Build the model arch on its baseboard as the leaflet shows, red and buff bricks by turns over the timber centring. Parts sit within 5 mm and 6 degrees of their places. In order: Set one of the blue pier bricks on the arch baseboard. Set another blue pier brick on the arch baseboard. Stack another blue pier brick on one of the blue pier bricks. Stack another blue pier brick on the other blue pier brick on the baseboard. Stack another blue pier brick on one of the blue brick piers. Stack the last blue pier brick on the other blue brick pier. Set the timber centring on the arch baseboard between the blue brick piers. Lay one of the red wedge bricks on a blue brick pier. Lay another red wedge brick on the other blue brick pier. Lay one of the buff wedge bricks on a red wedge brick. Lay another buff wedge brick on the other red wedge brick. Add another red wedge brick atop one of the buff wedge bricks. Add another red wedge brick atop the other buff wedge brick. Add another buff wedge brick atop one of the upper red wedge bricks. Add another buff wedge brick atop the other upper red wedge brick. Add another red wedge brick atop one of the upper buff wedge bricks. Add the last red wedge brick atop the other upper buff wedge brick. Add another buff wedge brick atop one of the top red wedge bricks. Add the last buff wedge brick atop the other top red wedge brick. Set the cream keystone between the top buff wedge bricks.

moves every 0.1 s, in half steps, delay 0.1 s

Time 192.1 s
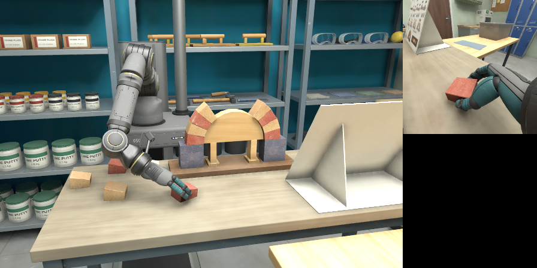C517 R486602439554574539558500419049t513509605i518570605m504570606e452519500

Rt500499500i500500499
Rt501510499i500495499m500496499
Rt501520497i500488499m500492498
Rt502528494i499483498m500489498
Rm500490498
R500498500t502528494i499482497m500488498
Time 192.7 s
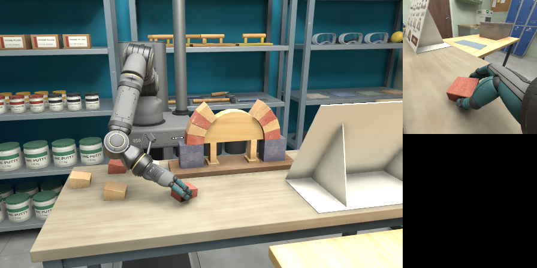C517 R487602439554574539558500419044t512511605i517568605m504568605e452519500

R500488500
R500474500t502528493
R499454501
R499436501
R499434501
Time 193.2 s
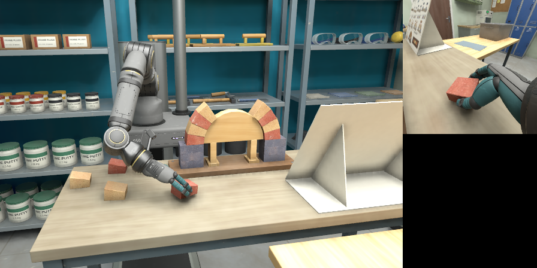C517 R487598439554574539558500419044t512511605i517567605m504568606e452516501

R499440499
R499460499
hold
hold
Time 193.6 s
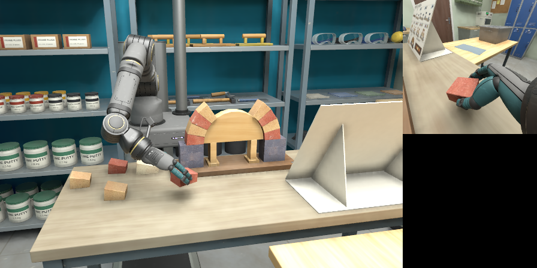C517 R487590439554574539558500419044t512511604i517567605m504568606e452511504

hold
hold
R504480504
R513460512499500501500
R526430525493506510500
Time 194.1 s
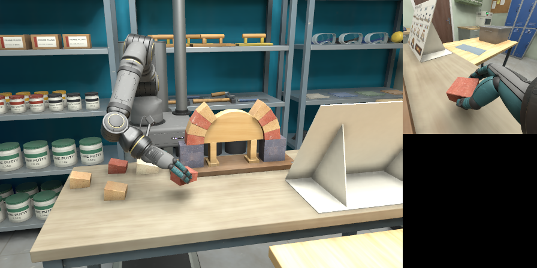C517 R487589439554574539558500419044t512511604i517567605m504568606e452510505

R539406537486510520500
R549392544481516529500
R552388550477520536500
R553390551475522540500
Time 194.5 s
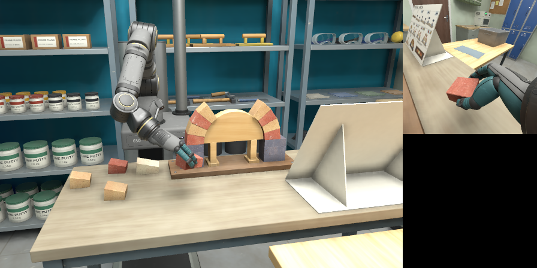C517 R492577444548582531554500416044t512511604i517567605m504568606e456496519

R555392553477522541500
R552398550478520540500
R548408549481520537500
R542420543482518533500
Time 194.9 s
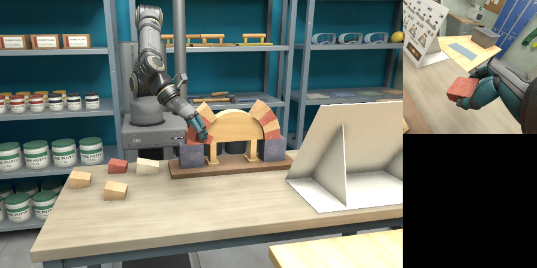C517 R500562452532593516544501410044t512511604i517567605m504568606e457485538

R539430543485516530500
R536438540488514527500
R535444542489514529500
R535446547489514529500
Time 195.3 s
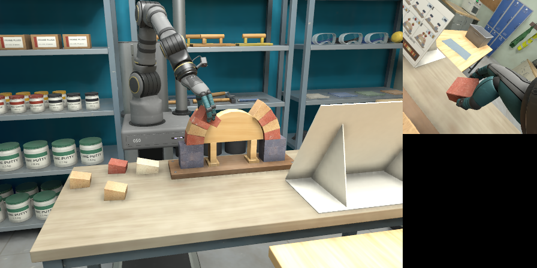C517 R505553458519598508537500407044t512511604i517567605m504568606e455483546

R536448557489516531500
R538454576488518536500
R539464593487520540500
R535482605487522543500
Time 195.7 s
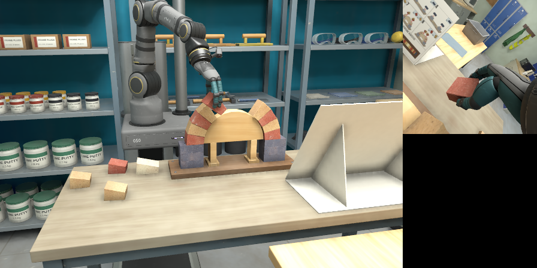C517 R511545468502600501529501404044t512511604i517568605m504568606e452481552

R528498610487522543500
R516514596491516533500
R506524575493510521500
R497526547497506511500
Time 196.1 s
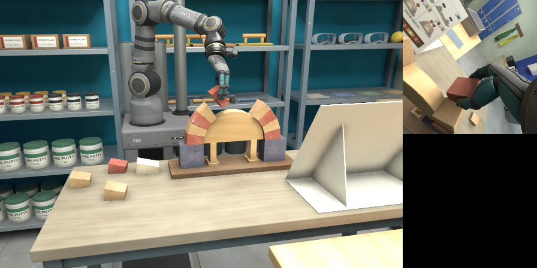C517 R514544483482598495520499402044t512511604i517568605m504568606e452481555

R492524523
hold
R494508503501500501500
R497502500
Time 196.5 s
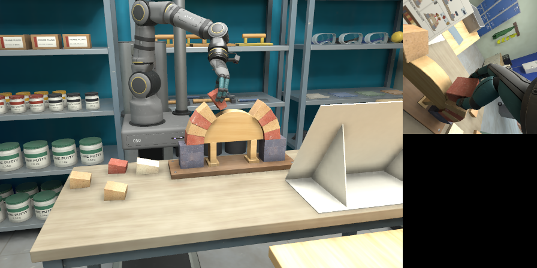C517 R514547487479598495518499402044t512511604i517568605m504568606e452481555

hold
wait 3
R497500497
R496500496
hold
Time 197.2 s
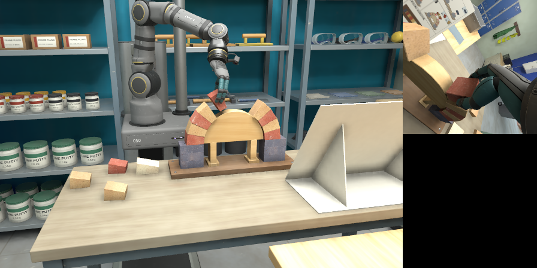C517 R514548487479598495518499402044t512511604i517568605m504568606e452481555

hold
hold
R499498499
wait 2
R496508499
R493518499499498501500
R490524499
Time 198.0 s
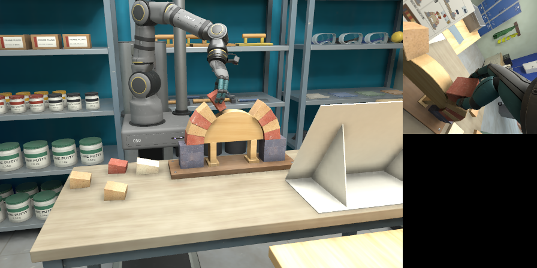C517 R513549487478598495518499402044t512511604i517568605m504568606e452481555

R489524497
R489518497
R490514496
hold
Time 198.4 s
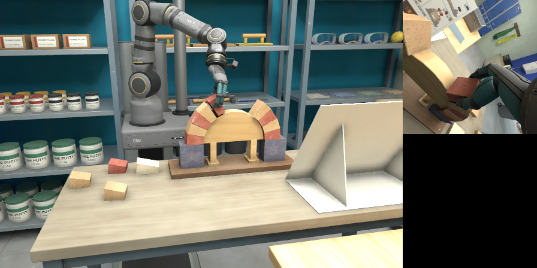C517 R512552487478597494519499402044t512511604i517568605m504568606e452481555

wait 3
R499500499t501522496i500487498m500491498
Rt500507500i500495500m500497500
Rt500499500i500501500m500501500
R499496499t500499500i500501500m500501500
R497482500t500499500i500502500m500502500
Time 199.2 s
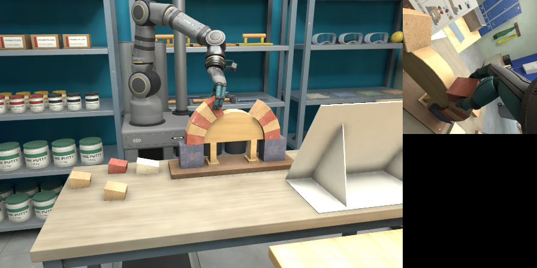C517 R511553487478597494519499402048t512509605i517569605m503569606e452481555

R497464500t500498500i500502500m500502500
R497444500t500494500i500506500m500505500
R490436499500502500500t500490500i500510500m500510500
R460446498500514503500t500491500i500509500
